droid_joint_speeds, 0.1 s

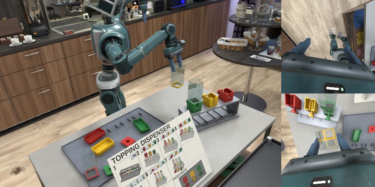R joints 91 83 -66 110 -98 109 69, 396 -464 322, 20 -21 -96, -73 -68 0, 56. L joints 157 64 -117 116 -50 110 -128, 300 291 430, 0 0 -100, 0 -100 0, 110. Torso joints 494. Base. Camera 124 -1580 831, 5 86 -50, 99 -9 -6

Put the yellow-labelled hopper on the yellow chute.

[0.33, -0.59, 0.04, -1.02, 0.00, 0.01, -1.84, 0.53, 0.00, 0.01, 0.00, 0.02, -0.01, -0.01, 0.01, 0.00, 0.005, 0.000, 0.000, 0.00]
